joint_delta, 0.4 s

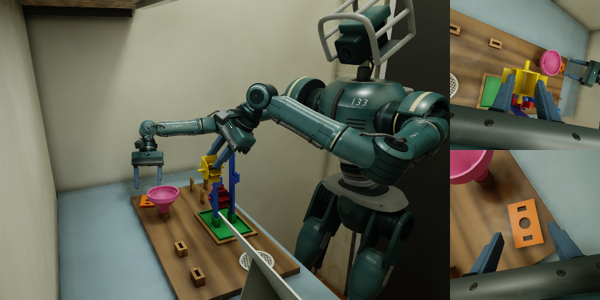R joints 61 44 -39 40 -95 84 -77, 600 -427 76, 25 46 -85, 88 -47 0, 68. L joints 86 15 -67 86 -106 77 65, 551 -53 281, 36 -45 -81, -13 -89 44, 31. Torso joints 429. Base. Camera 995 648 588, -53 -78 -32, -83 56 0

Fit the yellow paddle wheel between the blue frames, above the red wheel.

R501499500499500500499500 L478548494675475523623497 B500500500
